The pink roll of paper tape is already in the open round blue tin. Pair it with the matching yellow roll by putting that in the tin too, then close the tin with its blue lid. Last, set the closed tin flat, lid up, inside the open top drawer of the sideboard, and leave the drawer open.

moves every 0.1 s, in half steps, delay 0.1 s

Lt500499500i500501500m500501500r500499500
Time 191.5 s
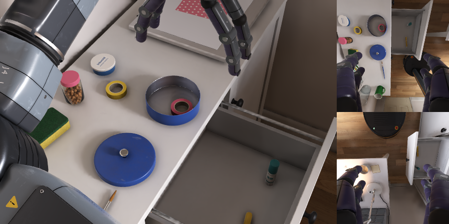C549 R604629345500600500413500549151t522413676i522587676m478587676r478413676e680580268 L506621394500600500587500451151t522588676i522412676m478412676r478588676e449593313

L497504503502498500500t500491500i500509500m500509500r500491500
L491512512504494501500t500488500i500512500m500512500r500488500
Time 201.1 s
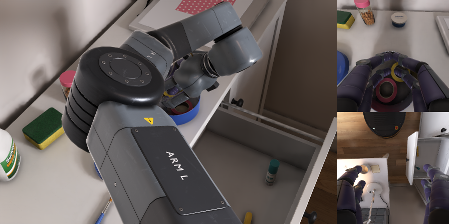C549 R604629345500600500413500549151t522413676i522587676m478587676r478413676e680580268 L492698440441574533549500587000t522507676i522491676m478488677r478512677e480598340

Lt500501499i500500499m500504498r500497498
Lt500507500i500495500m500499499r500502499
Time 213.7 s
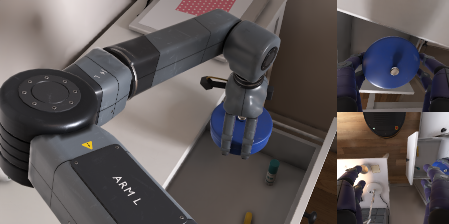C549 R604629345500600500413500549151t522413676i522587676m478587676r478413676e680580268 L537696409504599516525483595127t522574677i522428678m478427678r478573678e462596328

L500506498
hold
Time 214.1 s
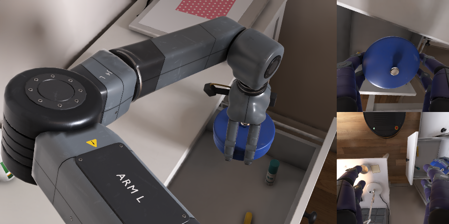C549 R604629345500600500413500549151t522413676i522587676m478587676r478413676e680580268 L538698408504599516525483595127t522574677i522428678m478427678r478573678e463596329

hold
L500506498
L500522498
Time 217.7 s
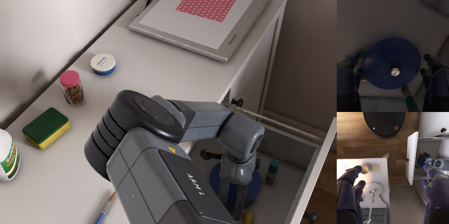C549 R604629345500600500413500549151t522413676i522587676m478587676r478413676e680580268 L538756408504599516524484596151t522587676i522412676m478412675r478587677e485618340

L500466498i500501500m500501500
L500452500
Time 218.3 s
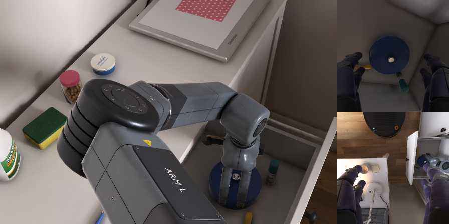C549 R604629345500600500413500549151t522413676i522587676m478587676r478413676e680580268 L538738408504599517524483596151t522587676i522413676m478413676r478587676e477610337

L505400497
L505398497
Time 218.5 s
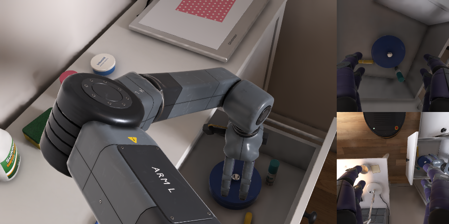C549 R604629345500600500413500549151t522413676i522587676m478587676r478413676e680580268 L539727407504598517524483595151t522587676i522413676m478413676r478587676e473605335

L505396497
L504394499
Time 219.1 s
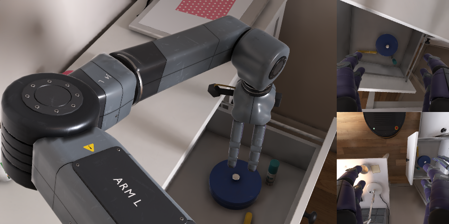C549 R604629345500600500413500549151t522413676i522587676m478587676r478413676e680580268 L540695407504599517524483596151t522587676i522413676m478413676r478587676e463598328

L502484500
L500496500
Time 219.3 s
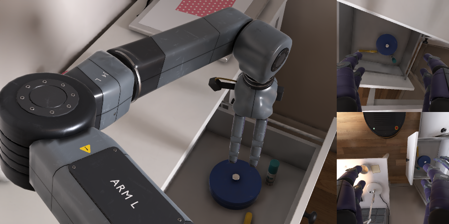C549 R604629345500600500413500549151t522413676i522587676m478587676r478413676e680580268 L540692407504599516524483596151t522587676i522413676m478413676r478587676e462597328

hold
hold
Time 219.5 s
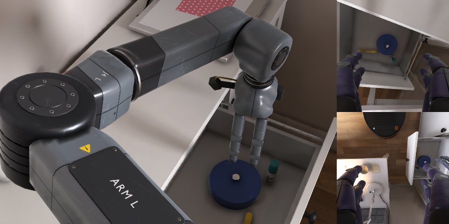C549 R604629345500600500413500549151t522413676i522587676m478587676r478413676e680580268 L540692407504599516524483596151t522587676i522413676m478413676r478587676e462597328

hold
hold
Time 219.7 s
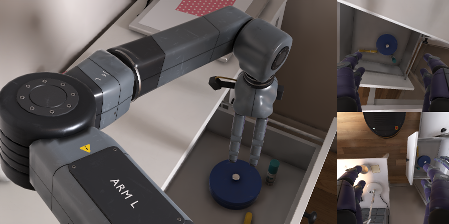C549 R604629345500600500413500549151t522413676i522587676m478587676r478413676e680580268 L540692407504599516524483596151t522587676i522413676m478413676r478587676e462597328

hold
hold
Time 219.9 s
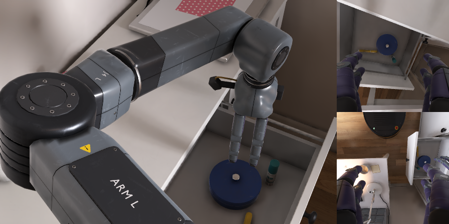C549 R604629345500600500413500549151t522413676i522587676m478587676r478413676e680580268 L540692407504599516524484596151t522587676i522413676m478413676r478587676e462597328

hold
hold
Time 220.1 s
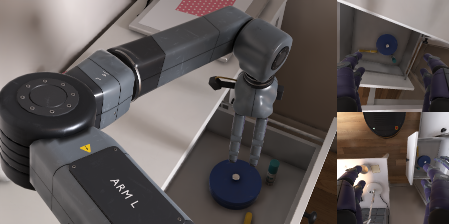C549 R604629345500600500413500549151t522413676i522587676m478587676r478413676e680580268 L540692407504599516524484596151t522587676i522413676m478413676r478587676e462597328

done
